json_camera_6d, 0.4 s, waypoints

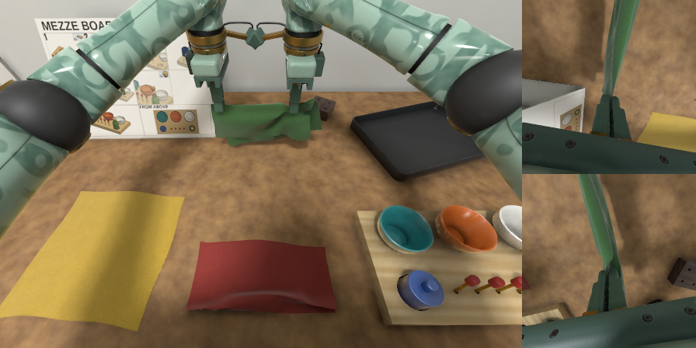R 75 -154 487, 1 62 79, 5 -78 62, 3. L -95 -159 492, 1 63 78, -6 78 -62, 2. Base. Head 0 52. Camera 441, 0 -62 -78
{"right": {"position": [0.075, -0.154, 0.487], "rotation": [-0.999, -0.029, 0.038, 0.046, -0.785, 0.618], "gripper": 0.003}, "left": {"position": [-0.095, -0.159, 0.492], "rotation": [0.998, 0.039, -0.043, -0.057, 0.779, -0.625], "gripper": 0.002}, "base": [0.000, 0.000, 0.000], "head": [0.001, 0.901]}

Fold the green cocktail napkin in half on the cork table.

{"right": {"position": [0.075, -0.164, 0.485], "rotation": [-0.999, -0.028, 0.039, 0.046, -0.784, 0.619], "gripper": 0.004}, "left": {"position": [-0.095, -0.169, 0.490], "rotation": [0.999, 0.036, -0.040, -0.054, 0.782, -0.621], "gripper": 0.004}, "base": [0.000, 0.000, 0.000], "head": [0.001, 0.901]}
